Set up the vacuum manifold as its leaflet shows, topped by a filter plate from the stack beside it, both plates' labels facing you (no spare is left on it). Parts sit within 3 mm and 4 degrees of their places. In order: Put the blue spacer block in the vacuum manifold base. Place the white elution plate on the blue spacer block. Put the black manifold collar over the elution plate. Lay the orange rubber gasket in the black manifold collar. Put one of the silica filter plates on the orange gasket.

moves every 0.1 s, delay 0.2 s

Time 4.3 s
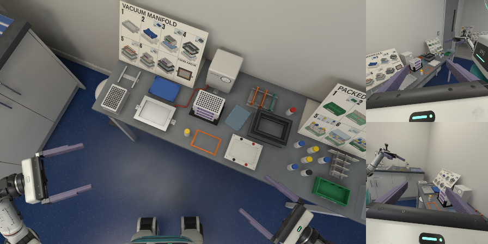C574 R559706248426509566567502575128e591757158 L425696270593520530533490406128e356743205

hold
B505500500
B517500500
B533500500
B546500500
B551500500
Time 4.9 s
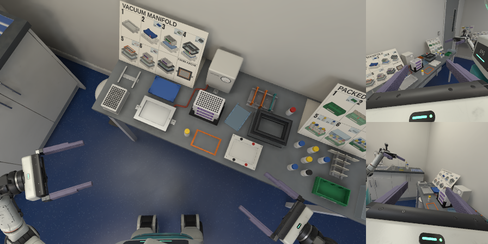C574 R559706255426509566567502574128e591757165 L425696277593520531533491406128e356743212

B549500500
B540500500
B527500500
hold
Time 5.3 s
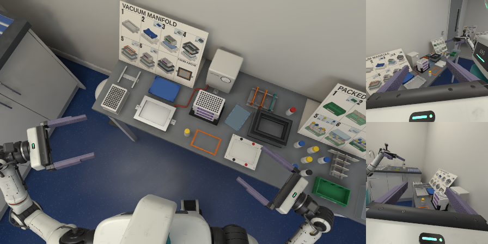C574 R558706275426509566567502575128e591757182 L425696297593520530533490406128e355743229

hold
hold
hold
hold
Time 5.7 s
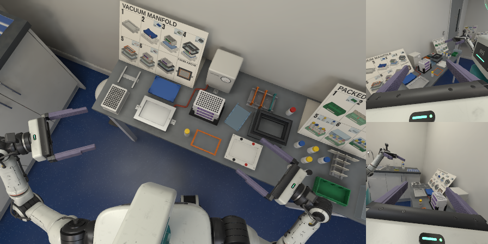C574 R558706279426509566567502575128e591757189 L425696301593520530533491406128e355743236

hold
hold
R493505509
R485511519499500499496
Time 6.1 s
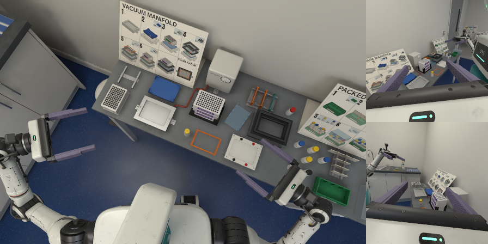C574 R558706279426509566567502575128e591757189 L425696301593520530533490406128e355743236

R479515527499499498500
R474519532498499498492
R472521535497499497500
R471521535497498496497
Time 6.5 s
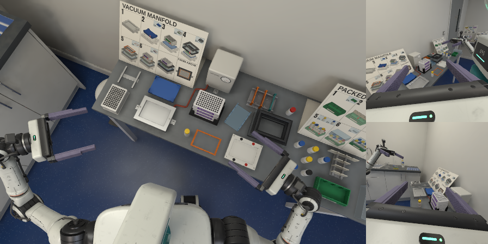C574 R550713291425512565566502575120e593756192 L425696301593520530533490406128e355743236

R471522535497498495500
R472522535496499495497
R471521535496498494500e529465532
R472521534496498494497e528457537
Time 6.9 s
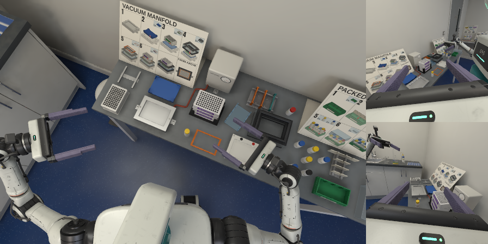C574 R537722307424520561563502578114e604747203 L425696301593520530533490406128e355743236

R478518527497498495500
R484513519498499496500
R487510516498499496500
R488510517497499497497e507476524
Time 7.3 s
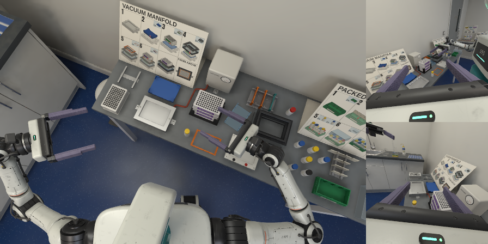C574 R527730319423529557560501580111e613731217 L425696301593520530533490406128e355743236

R488511518497499497500e498497528
R486511519498499496500e489519531
R485511519498499495500e483528533
R483513520497498495497e481525535
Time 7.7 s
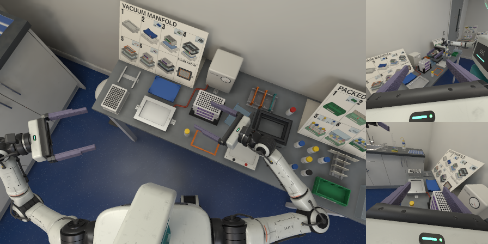C574 R521735327424536554558501581108e613729229 L425696301593520530533490406128e355743236

R479517525496497494500e476521543
R474520531495497492500e469517550
R471522534494496490500
R471523533494496489500
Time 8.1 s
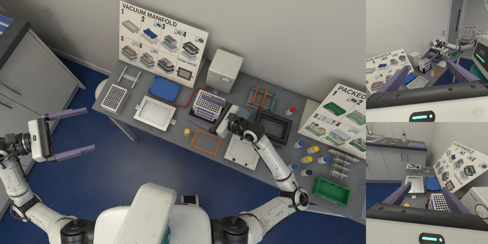C574 R512742338425546548555501584105e602739249 L425696301593520530533490406128e355743236

R472523533495496489500
R473522534495496489500
R473522534495496489500
R473523533495496488500
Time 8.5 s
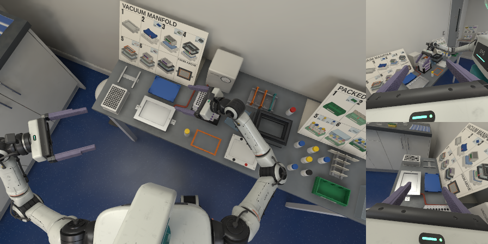C574 R499752353431562538548501588105e585739270 L425696301593520530533490406128e355743236

R476523531495496488500
R479523527496496490500
R486524518498498493500
R494522509499499497500
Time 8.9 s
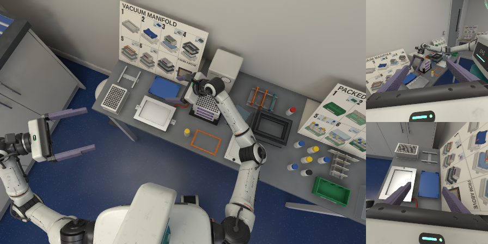C574 R488763367440576527542500591105e564731286 L425696301593520530533490406128e355743236

R499513504
R501505501
hold
hold
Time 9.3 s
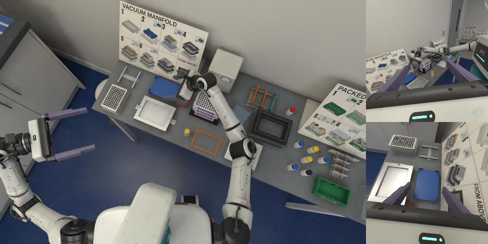C574 R487769369442578525540500591105e560731287 L425696301593520530533490406128e355743236

R500500500
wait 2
R493509503
R487517506500501499500
R485519506
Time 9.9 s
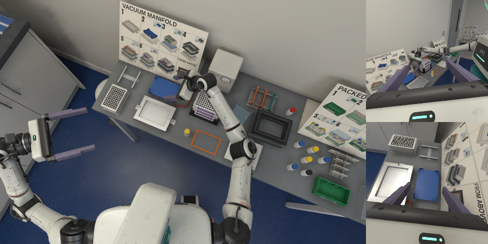C574 R487769369442577526541500591105e560731287 L425696301593520530533490406128e355743236

R487515505
R490513504
R492510504
R492509504
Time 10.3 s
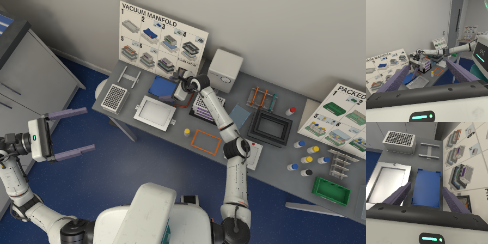C574 R481776372443578526541500591105e554732288 L425696301593520530533490406128e355743236

R493508503
hold
hold
R501500500500500500487
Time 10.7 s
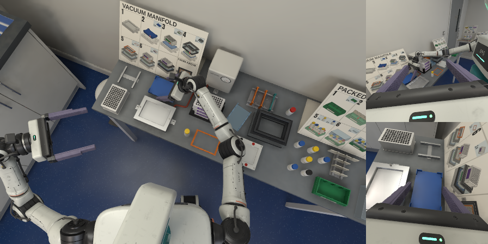C574 R477781373443578526541500591105e549733288 L425696301593520530533490406128e355743236

hold
hold
hold
hold
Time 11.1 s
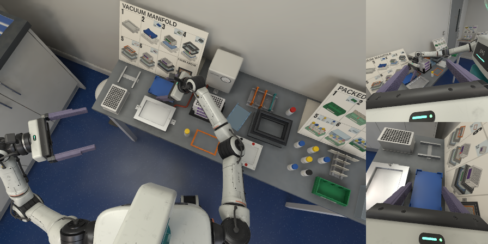C574 R477781373443578526541500591096e549733288 L425696301593520530533490406128e355743236

R500500501500500500496
hold
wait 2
R500494500500500500490
R500487500
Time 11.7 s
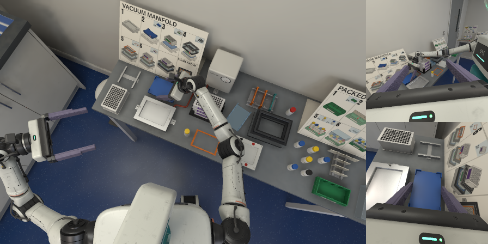C574 R477781373443578526541500591096e549733289 L425696301593520530533490406128e355743236

R499480500
R499477499
R500477500
R500480500
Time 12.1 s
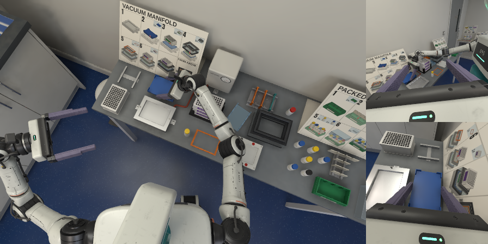C574 R477775373443578526541500591095e550730289 L425696301593520530533490406128e355743236

R500488500
R500495500
hold
hold
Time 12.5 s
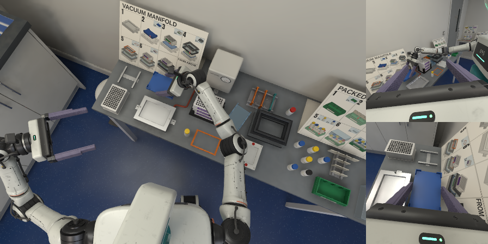C574 R477768373443578526541500591095e550727290 L425696301593520530533490406128e355743236

R496498489500500501500
R492497478
R490495467500499501500e518517491
R488494460
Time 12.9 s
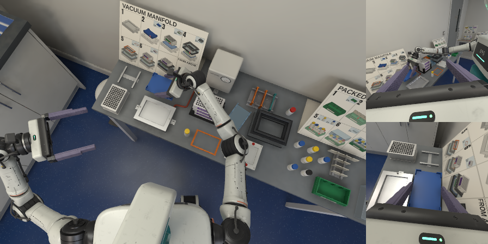C574 R476768370443578526542500591095e552728290 L425696302593520530533490406128e355743236

R486495456
R486496456500499500500
R489499462
R492503471500499501500
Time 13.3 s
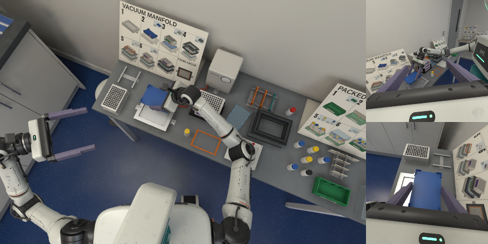C574 R469765350442577527541499591095e561736284 L425696301593520530533490406128e355743236

R495508482501500501500
R498513491
R498509496
hold
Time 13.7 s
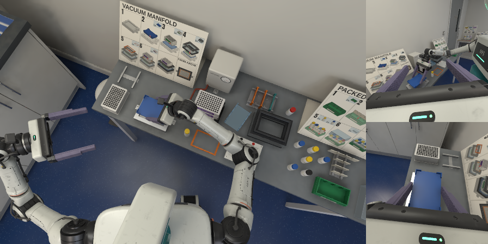C574 R467769341442577528541498591095e564740281 L425696301593520530533490406128e355743236

hold
hold
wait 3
R501504501499499500500
R501509501498499499500
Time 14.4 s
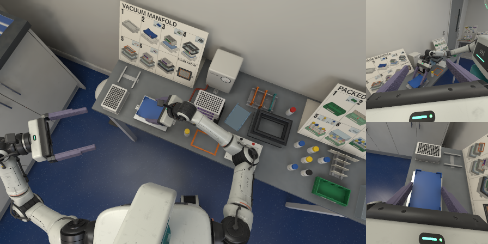C574 R466770341442577527541499591095e564741281 L425696301593520530533490406128e355743236

R500511500
R500509500
R501506500500500500500
R501505500
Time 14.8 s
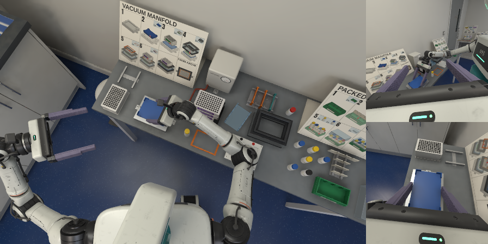C574 R466774341442578525540500592095e563742281 L425696301593520530533490406128e355743236

hold
R500501500
hold
hold
R500501500499500500514
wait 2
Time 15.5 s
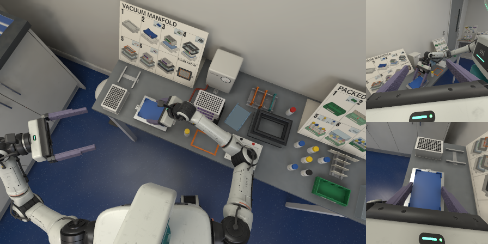C574 R467775342442578525540500592095e563742281 L425696301593520530533490406128e355743236

hold
R500501500500500500500
hold
hold
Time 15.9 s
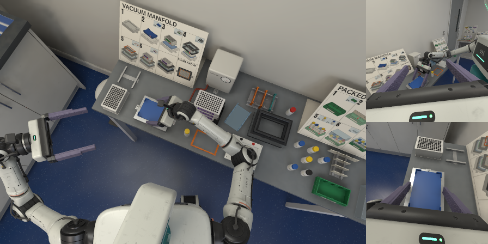C574 R467775342442578525540500592109e563742281 L425696301593520530533490406128e355743236

hold
R505489498 L499509508499497502497
R511478495 L497519516499493505492
R520472489500501500500 L496528523498490507500
R527472482500502501500 L495534528497487509495
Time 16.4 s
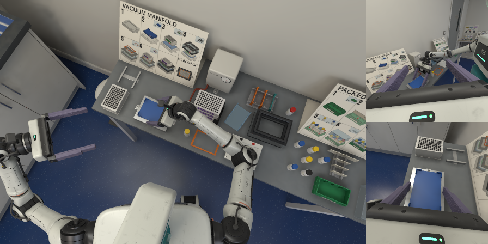C574 R468772341442578525540500592109e566740281 L425699304592522533536490407128e355743235

R532473478500503501500 L494536530497486510500
R534474476500503501500 L494537530496486510495
R535474475500503501500 L494537530495486509500
R536474474500503501500 L493537530495486509494
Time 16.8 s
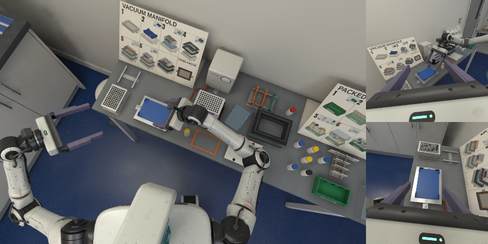C574 R481760333443577528544500590109e579737275 L423714316580536548554493416110e354742232

R536474475500503501500 L493537530495486509500e499495504
R535475475500503501500e530490477 L493537530494486508496e501497509
R535475475500503501500 L493538530494486508500e503498514
R535475475500503501500 L492537530493486508500e506502518
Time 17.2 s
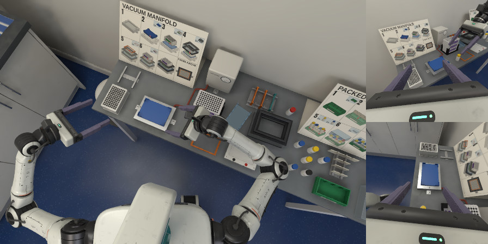C574 R496748321443575532548499588109e594732265 L420730330563550560571495430100e353739233

R536474475500503501500 L493537529493485507500e511506523
R536474475499503502500 L493538529493486507500
R535474475499503502500 L493538527492487506500
R534474476500503501500 L494535524493488505500
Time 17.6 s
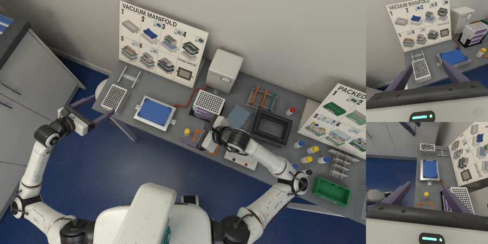C574 R512737310443574536553499585109e607724251 L417747343543562565585498447100e357742242

R529479480500502501500 L496526514496492504500
R522484484500502501500 L498517505
R519486486 L499513502499499501500
R519486486500501500500e506440440 L500511502499499500500
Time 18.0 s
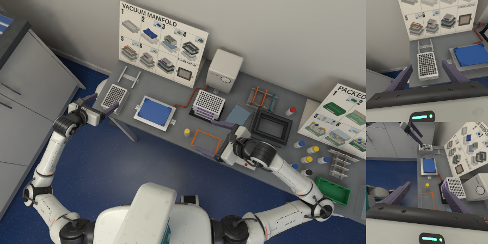C574 R526727300443573539557500582109e617711230 L415761351529570565591500459100e362745248

R524482483500502500500e496438432
R529478481501503501500
R532476479501503502500
R533476478501503502500 L500500500
